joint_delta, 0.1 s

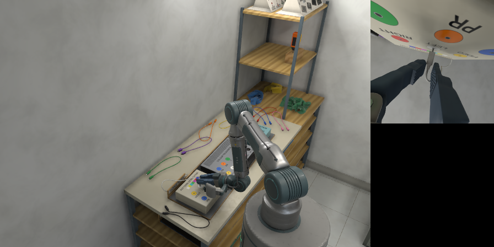R joints 53 70 130 139 85 170, 443 -285 117, 93 -16 -34, 19 98 5, 16. Torso joints 337. Base. Camera 136 939 1325, 25 -80 -55, -96 -29 -2

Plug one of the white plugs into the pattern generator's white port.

R488474504517458515500 B500500500
